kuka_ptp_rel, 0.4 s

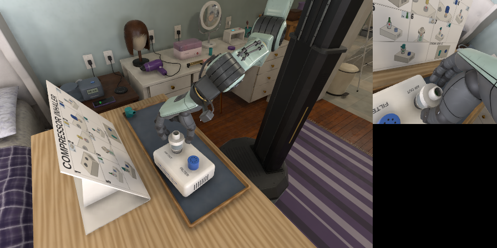R joints -46 33 64 -36 -88 76, 609 378 142, -1 0 -100, 85 -53 0, 58, tips 19 17 149, 31 94 150, 8 95 150, -14 50 76. Torso joints 840. Camera 659 808 574, -14 -74 -66, -98 19 0

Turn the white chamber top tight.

PTP_REL {A1 4.52, A2 -7.95, A3 13.08, A4 12.01, A5 13.33, A6 -33.11}
GRIP(57.4)
SET_ring({ring_x 0.1, ring_y -0.6, ring_z 1.2})
